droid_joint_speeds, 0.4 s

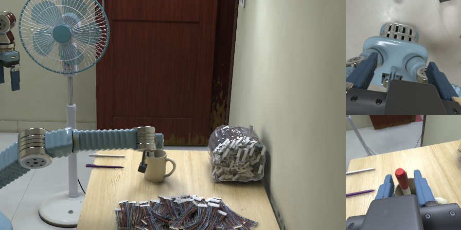R joints 73 28 50 63 23 70 -87, 559 -517 823, 70 55 -46, 65 -76 8, 40. L joints -70 19 -20 64 -7 113 48, 312 -22 967, 0 0 -100, 0 -100 0, 94. Torso joints 255. Camera -615 -1696 1571, 69 63 -36, 69 -72 4

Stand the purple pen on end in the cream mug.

[0.03, -0.04, 0.01, -0.04, 0.02, 0.07, 0.02, 0.58, 0.00, 0.00, 0.00, 0.00, 0.00, 0.00, 0.00, 0.00, 0.000]
